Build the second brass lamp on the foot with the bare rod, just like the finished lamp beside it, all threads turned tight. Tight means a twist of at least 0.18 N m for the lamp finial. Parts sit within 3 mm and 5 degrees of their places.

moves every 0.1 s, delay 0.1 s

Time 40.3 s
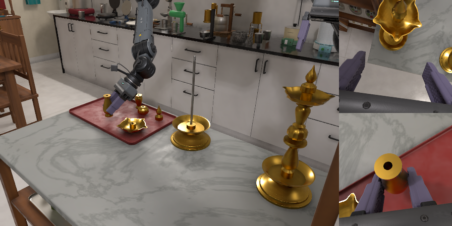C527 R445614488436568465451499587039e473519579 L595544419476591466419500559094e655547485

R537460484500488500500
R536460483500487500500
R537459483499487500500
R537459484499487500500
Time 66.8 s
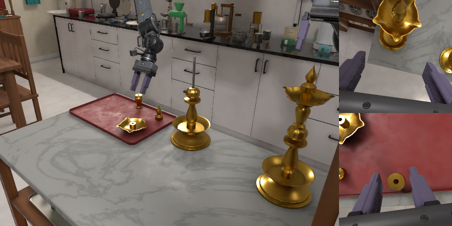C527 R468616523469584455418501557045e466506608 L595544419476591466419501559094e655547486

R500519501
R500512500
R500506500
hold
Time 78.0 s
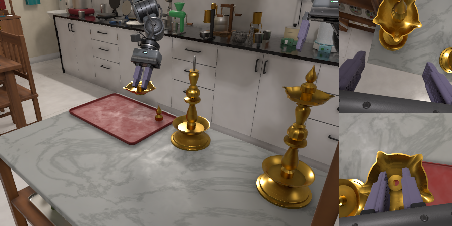C527 R478586470478580444407500536023e462497572 L595544419476591466419500559094e655547486

R531456490500494500500e497482489
R531456491500495500500e499481485
R532455491500495500500e500482484
R532456491500495500500e502481481
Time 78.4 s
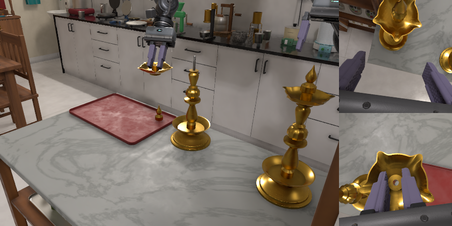C527 R493564466484580442404500527023e461487566 L595544419476591466419501559094e655547485

R533457490500495500500
R534459490500494500500
R540472489500494500500
R545487488500495500500
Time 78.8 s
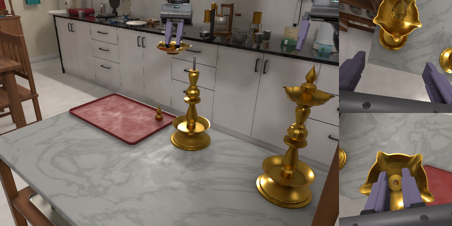C527 R508549462489580441402499518023e464480556 L595544419476591466419500559094e655547485

R539500489500497499500
R527506492499498499500
R513506497
hold
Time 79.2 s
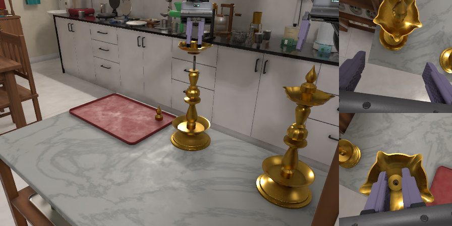C527 R521550458491579440401500515023e469483547 L595544419476591466419501559094e655547485

R500499500500500500500
hold
hold
R499502500
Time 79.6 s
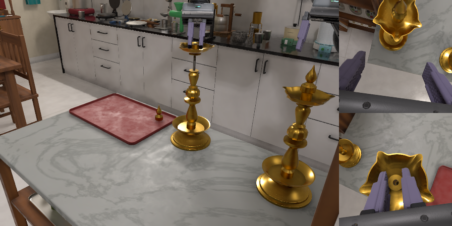C527 R521550458491580440401500515023e469483547 L595544419476591466419501559094e655547485

R499505500
R499508500
R500511500
R500518500
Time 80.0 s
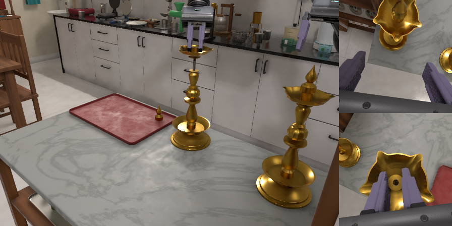C527 R521553458491580440401500515023e469484547 L595544419476591466419501559094e655547485

R500524500
R500521500
R500515500500500500513
hold
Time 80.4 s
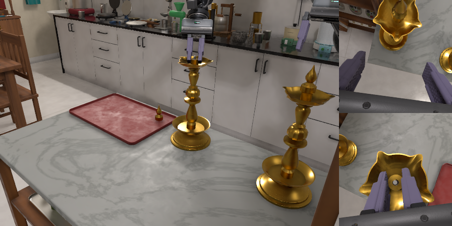C527 R521563458491580440401500515023e470490548 L595544419476591466419501559094e655547485

R500501500
hold
hold
hold
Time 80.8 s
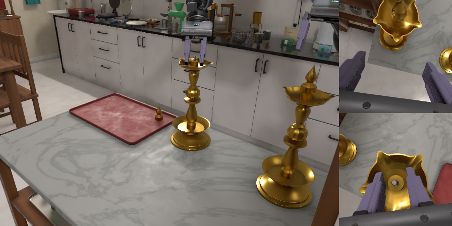C527 R521563458491580440401500515036e470490548 L595544419476591466419501559094e655547485

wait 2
R501491510e496492503
R502483522
R498483535504499500500
R493490544508497500504
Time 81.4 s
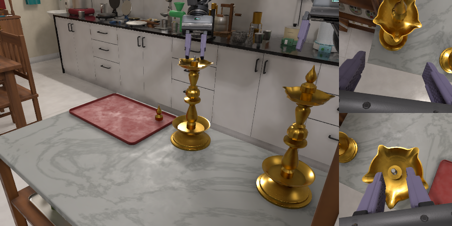C527 R521558467492581442401500514036e467486552 L595544419476591466419500559094e655547486

R487504546511496500500
R482517546515495500506
R479524545517494500500
R478526542516494500506
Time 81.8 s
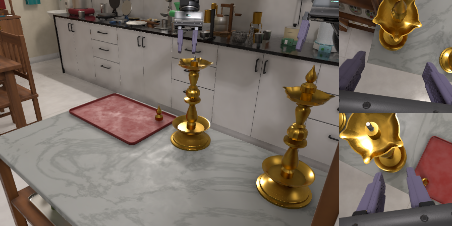C527 R514563487496591459400498506042e462484563 L595544419476591466419500559094e655547486

R478532537516495500500
R477538529516495500500
R477543518514496499500e502510501
R479546510512496499500e505513494
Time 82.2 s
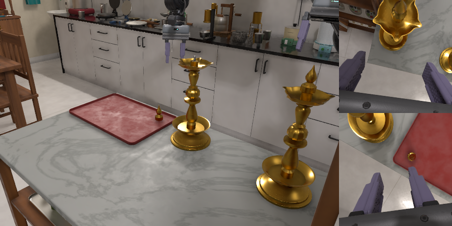C527 R505577500498598478400498499043e461486568 L595544419476591466419500559094e655547486

R480546502510496500500e508515487
R482546496509497500500
R483546491507498500500
R485544490506498500500
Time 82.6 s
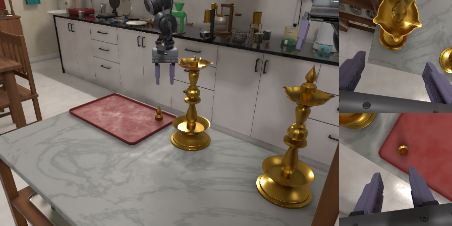C527 R497598500500600493400500494043e464493563 L595544419476591466419501559094e655547485

R488535492505498500500
R491524493503499501500
R495512496
R499504499
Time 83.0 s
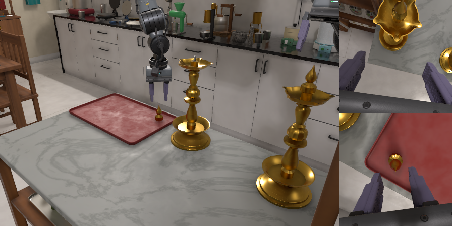C527 R492612496500600500400500491043e471501554 L595544419476591466419501559094e655547485

R500500501500500500500
hold
R500502499
R500513500
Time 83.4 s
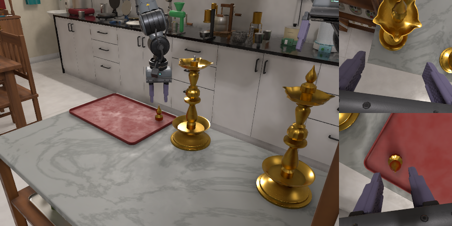C527 R492612497500600500400500491043e471501554 L595544419476591466419501559094e655547485

R501525501
R501535501
R500539501
R500531500
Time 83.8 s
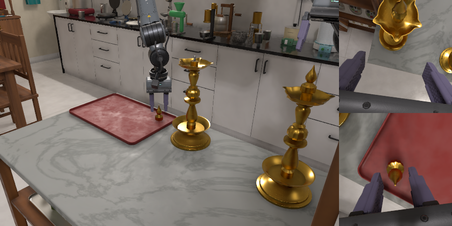C527 R492624497500600500400500491043e475506552 L595544419476591466419501559094e655547485

R500519500
R499509500
hold
hold
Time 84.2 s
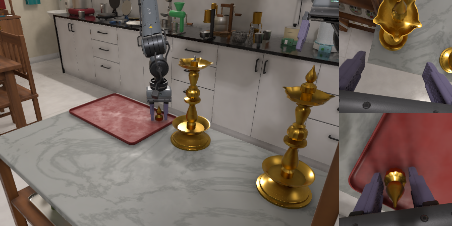C527 R492632497500600500400500491043e480512550 L595544419476591466419501559094e655547485

R500500499500500500460
R500500500500500500460
R500500500500500500460
hold
R500500500500500500461
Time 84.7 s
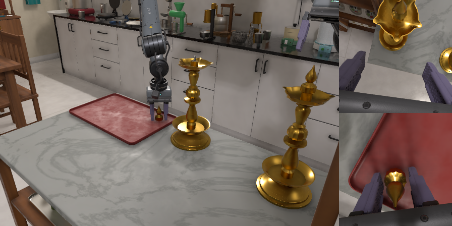C527 R492632497500600500400500491032e480512550 L595544419476591466419501559094e655547485

hold
hold
hold
R500486500500497500500
R500470500500493500500
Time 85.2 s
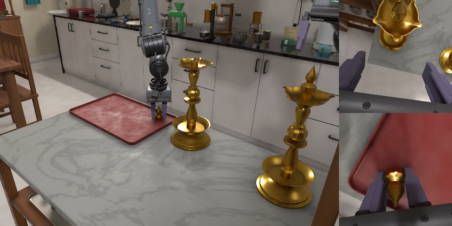C527 R492630497500600500401500490031e479511551 L595544419476591466419501559094e655547485

R499457499500491500500
R500450500500490500500
R500447499500488500500
R501447498501487500500
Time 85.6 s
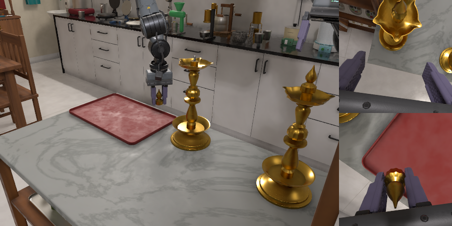C527 R492609497499600499403499474031e470498554 L595544419476591466419500559094e655547485

R502447496501487499500e489466499
R504447495501487499500
R505448494501486500500
R508449491500485500500
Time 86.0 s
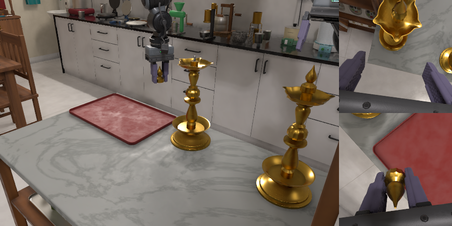C527 R494586495500600500411500455031e466483554 L595544419476591466419500559094e655547486

R511450486500484500500
R513453483501483500500e506466483
R517458479501482500500e513455475
R519464476500482500500e518457473
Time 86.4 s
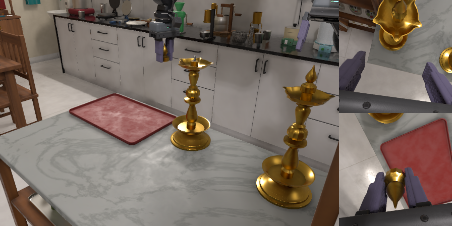C527 R499565488500600500426500433031e468467547 L595544419476591466419500559094e655547485

R522472473500482500500e521471473
R525478469500482500500
R526481468500482500500
R526482467500482500500
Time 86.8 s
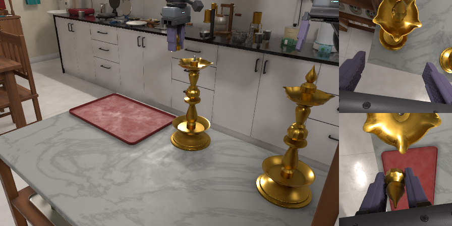C527 R510555474500600500447500415031e478458535 L595544419476591466419501559094e655547485

R525490469500482500500
R523497472500483500500
R517505478499486500500
R511510485499490500500
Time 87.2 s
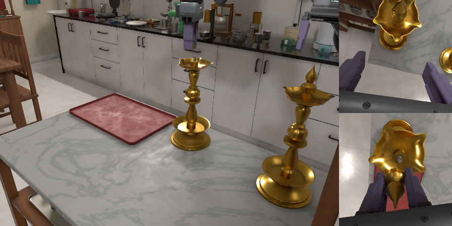C527 R519552463500600500468500405031e488456526 L595544419476591466419501559094e655547485

R505508493500495500500
R502502498
hold
hold
hold
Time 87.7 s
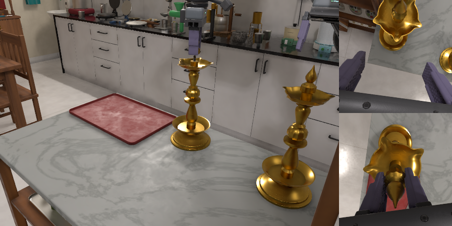C527 R521555460500600500474500403031e492458522 L595544419476591466419501559094e655547485

hold
R500502500
R500504501
R500505501
R500505500
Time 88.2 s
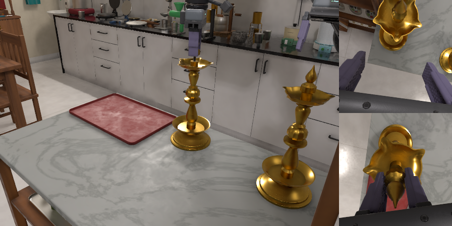C527 R521557461500600500474500403031e492459522 L595544419476591466419501559094e655547485

R500505500
R500505500
R499505500
R500505500
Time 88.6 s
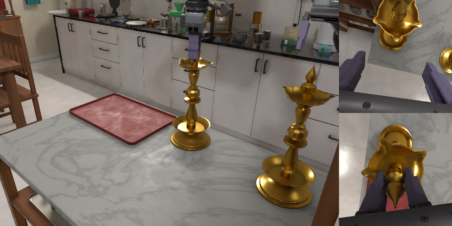C527 R521559460500600500474500403031e492460522 L595544419476591466419501559094e655547485

hold
hold
R499501501500518500500
R499501501500537500500
